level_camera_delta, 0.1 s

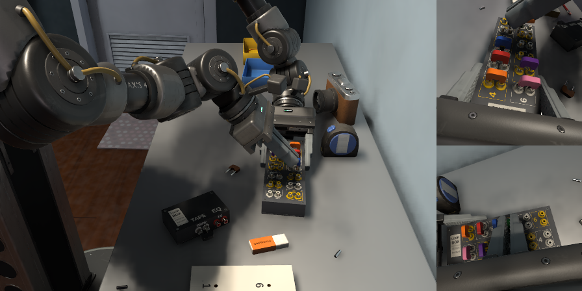R 119 444 611, 67 73 -11, -16 0 -99, 5. L 121 501 673, -14 44 -89, -99 0 15, 75. Camera 522, -1 56 83, 100 3 0

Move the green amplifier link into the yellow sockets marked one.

R511506498500500500495 L499507501501500500490
